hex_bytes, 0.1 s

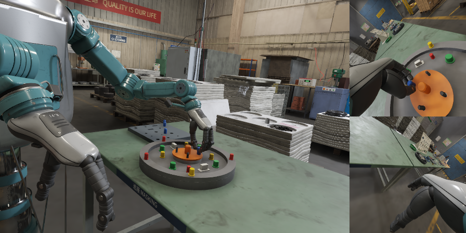R -131 205 289, 0 100 0, 94 0 -34, 96, tips 15 -12 123, 21 106 124, 4 106 125. L 110 270 757, -1 100 0, -71 0 70, 14, tips 16 -33 124, 24 -64 125, 6 -62 125. Base. Camera 342, 2 21 98, 100 -9 0

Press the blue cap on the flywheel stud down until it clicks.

80080080080080080000080080080080080080080080080080B7DD7B9800800800C077F38098007F380A7FF800800800800800800
